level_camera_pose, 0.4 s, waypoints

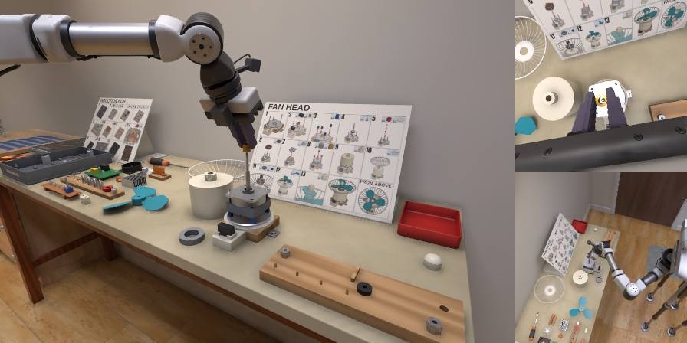R -27 130 594, 27 86 42, 84 0 -54, 16. Base. Camera 1140, -1 32 95, 100 3 0
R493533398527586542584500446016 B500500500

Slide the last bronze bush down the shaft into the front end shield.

R494541398521586547584509447000
